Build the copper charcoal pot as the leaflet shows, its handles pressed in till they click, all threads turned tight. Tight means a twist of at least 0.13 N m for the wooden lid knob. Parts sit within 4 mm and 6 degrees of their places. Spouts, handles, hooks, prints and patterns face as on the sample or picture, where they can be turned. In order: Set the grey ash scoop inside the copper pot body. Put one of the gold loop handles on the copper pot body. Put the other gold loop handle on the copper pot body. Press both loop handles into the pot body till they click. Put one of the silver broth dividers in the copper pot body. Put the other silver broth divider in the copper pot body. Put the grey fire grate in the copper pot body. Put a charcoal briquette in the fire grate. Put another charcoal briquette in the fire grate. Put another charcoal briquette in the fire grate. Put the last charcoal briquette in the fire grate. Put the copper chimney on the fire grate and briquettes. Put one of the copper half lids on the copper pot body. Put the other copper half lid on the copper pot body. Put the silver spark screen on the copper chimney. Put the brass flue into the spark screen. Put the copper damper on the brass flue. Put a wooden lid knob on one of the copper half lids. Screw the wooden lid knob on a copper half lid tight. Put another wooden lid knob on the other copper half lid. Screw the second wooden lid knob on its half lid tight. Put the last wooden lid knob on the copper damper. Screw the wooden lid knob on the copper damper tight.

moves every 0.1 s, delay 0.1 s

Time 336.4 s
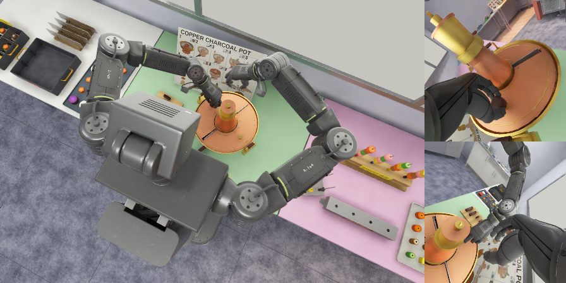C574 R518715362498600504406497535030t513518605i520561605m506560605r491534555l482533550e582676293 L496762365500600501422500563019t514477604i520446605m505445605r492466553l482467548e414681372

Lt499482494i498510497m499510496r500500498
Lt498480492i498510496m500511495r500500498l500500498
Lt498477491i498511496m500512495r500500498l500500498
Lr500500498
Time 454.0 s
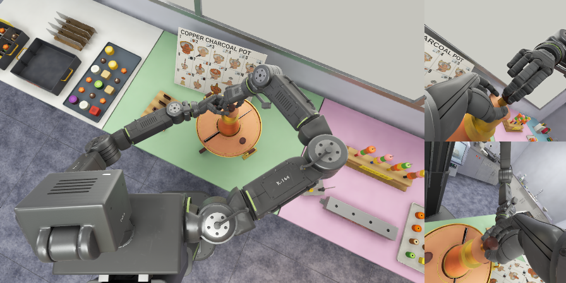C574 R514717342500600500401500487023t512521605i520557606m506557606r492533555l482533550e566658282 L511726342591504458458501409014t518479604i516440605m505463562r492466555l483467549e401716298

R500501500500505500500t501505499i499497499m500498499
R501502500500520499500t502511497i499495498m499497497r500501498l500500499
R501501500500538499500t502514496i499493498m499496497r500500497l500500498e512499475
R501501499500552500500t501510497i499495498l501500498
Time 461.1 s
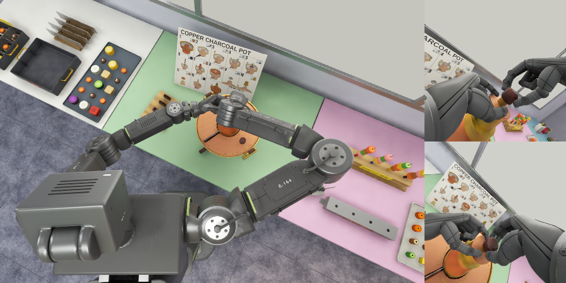C574 R514717342500600500536500593023t510520604i520556605m505554605r492534548l481534544e568655279 L511726342591504458458501409014t518478604i516440606m505463562r492466555l483467549e401717299

R500500499500441500500t501497500m500503500
R501500499500434500500t500498500
R501499500501432500500t501499500i500501500m500503500r500500503l501499502
R501499501501432501500t501500500i500502500m500503500l501499503
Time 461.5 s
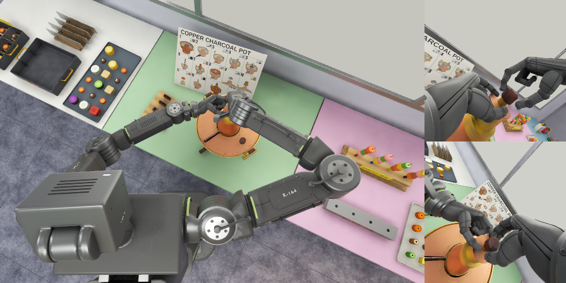C574 R514718341501600498482502598029t511517604i520559605m505558605r492534548l481534544e572659269 L511726342591504458458501409015t518478604i516440606m505463562r492466555l483467549e401717299

R501498502501432502500r500499503
R500498502501432502500r500500502
R499498502501432502500r500500502l500500501
R498499501501435502500t501500500r500500502l500500501
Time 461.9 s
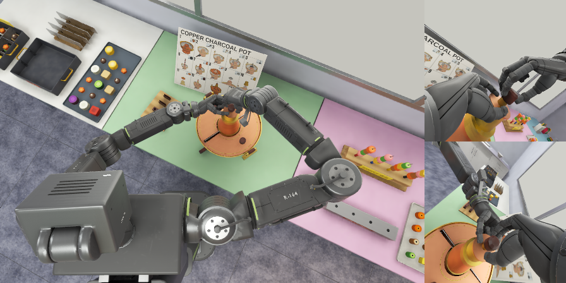C574 R514718341502600499413502550031t512517604i520561605m505561605r492533552l482533547e571659271 L511726342591504458458501409014t518478604i516440606m505463562r492466555l483467549e401717299

R498499501501452502500l500500501
R498499500500473502500r500500502l500500501
Rl500500501
Rl500500501
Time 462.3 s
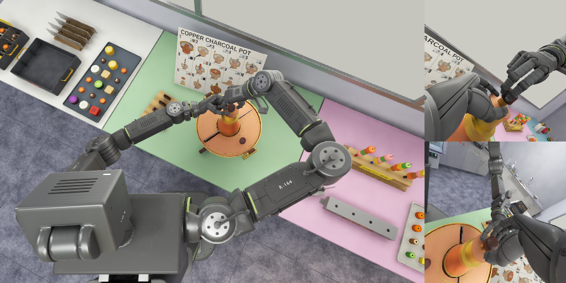C574 R514717342500600500400500502031t513517604i520561605m505561605r492533554l482533548e568659279 L511726343591504458458501409015t518479604i516440606m505463562r492466555l483467549e401717299

Rl500500501
Rl500500502
Rt500505500i500496500m500496500
R500500500500501500500
Rm500496500
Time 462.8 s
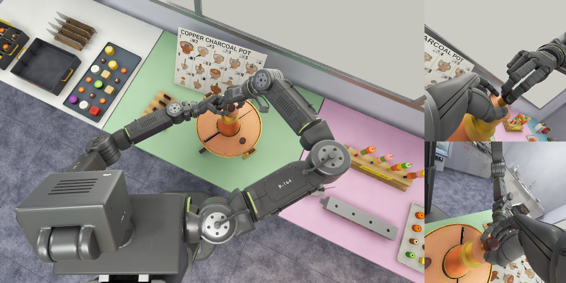C574 R514717341500600500400500500027t513519604i520559605m505559605r492533555l482533550e568659279 L511726342591504458458501409015t518479604i516440606m505463562r492466555l483467549e401717299

R500500500500502500500t500504500i500496500m500496500
Rt500499500i500501500m500496500
R500501500500502500500t500499500i500501500m501500500
R501501500500512500500t500505499i500498499m500499499l501500499
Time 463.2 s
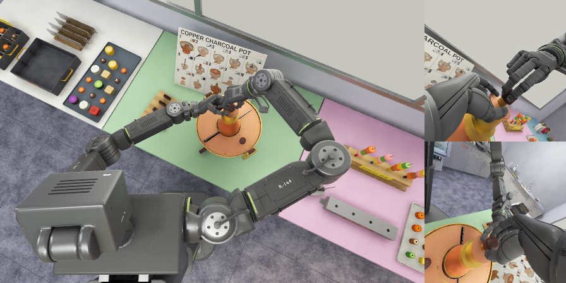C574 R514717342500600500400500502024t513520605i520558605m505556605r492533555l482533550e568659279 L511726342591504458458501409015t518479604i516440606m505463562r492466555l483467549e401717299

R501501500500531499500t501511498i500495499m500496498r500500498l501500498e509497479
R501500500500549499500t500508499i500496500m500497499
R500500499501560500500t501507499i499495500m500496499r500500497l500500498
R499500499501563501500t502507498i499494499l500500498
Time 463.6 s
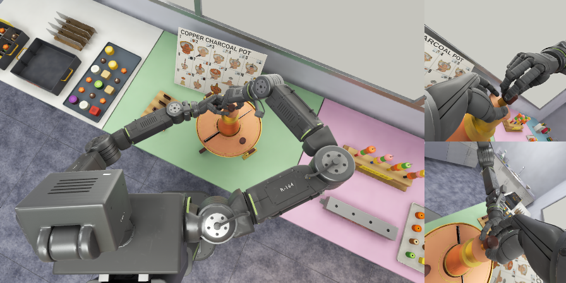C574 R514718342501600499404501528020t512524604i520558605m505555605r492533554l482533549e570659274 L511726342590504458458501409015t518479604i516440606m505463562r492466555l483467549e401717299

R499499499501564501500t503508498i499493498m500496499r500500498
R498499499501564501500t503509497m500495498r500500498l501500498
R498499500501564501500t503510497i499493498r500500498
R498499500502565500500r500500498l500500498e493493520
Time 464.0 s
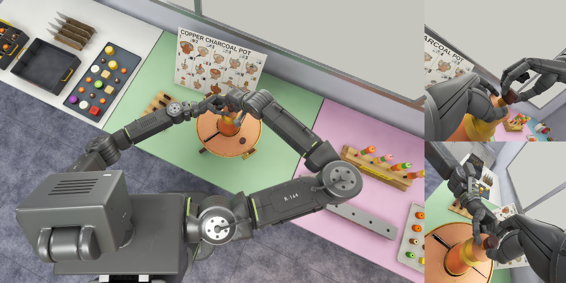C574 R514718341501600498454502589019t512524604i520557605m506554604r492533551l483533546e573660266 L511726342591504458458501409015t518479604i516440605m505463562r492466555l483467549e401717299

R498498501502565500500r500500498l500500498
R498498501502554499500m499496499r500501498
R498498502502535499500
hold
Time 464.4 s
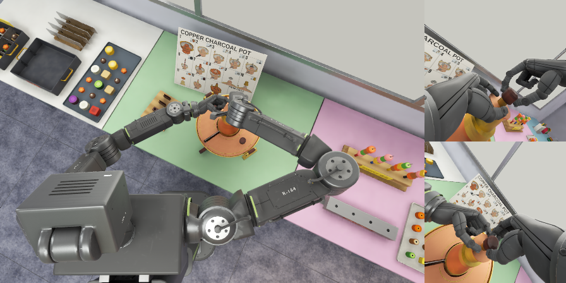C574 R514718341499600499520501598019t511524604i520556605m505554604r492533549l482533544e569657275 L511726342591504458458501409015t518479604i516440606m505463562r492466555l483467549e401717299

Rt505511497m500498499r499501499l500501499
hold
hold
R499498501500499500500t504509498i499496499r500501500
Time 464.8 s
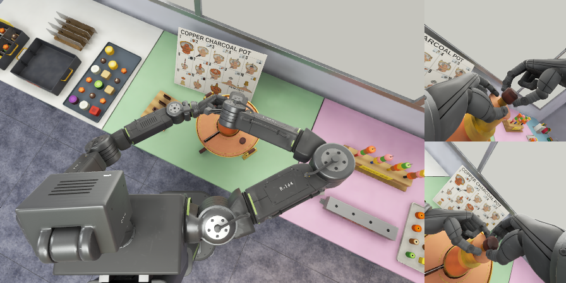C574 R514718341500600500528500596019t511523604i520555605m505553604r492534548l482534544e569657277 L511726342591504458458501409015t518479604i516440606m505463562r492466555l483467549e401717299

Rt501503500i500499500m500499500r501500500
R499498501500498500500t500499500i500501500m500501500
R498498500500495500500t500499500i500501500m500502500r500499500
R498499500500477500500t500499500i500502500m500502500
